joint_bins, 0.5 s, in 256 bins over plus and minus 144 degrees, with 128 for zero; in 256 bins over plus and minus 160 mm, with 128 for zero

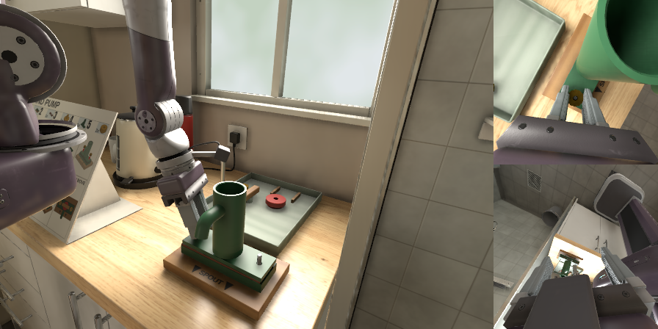R joints 4 7 -6 133 34 51 27, 342 -112 323, 3 43 -90, -80 -53 -28, 94. L joints 69 -10 79 108 -57 -18 -173, 199 380 75, 32 11 -94, 31 -95 0, 27. Torso joints 859. Base. Camera 493 44 375, -47 81 -35, 85 52 6

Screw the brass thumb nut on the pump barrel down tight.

128 128 128 128 128 128 128 255 129 144 114 120 60 122 139 55 128 128 128 128
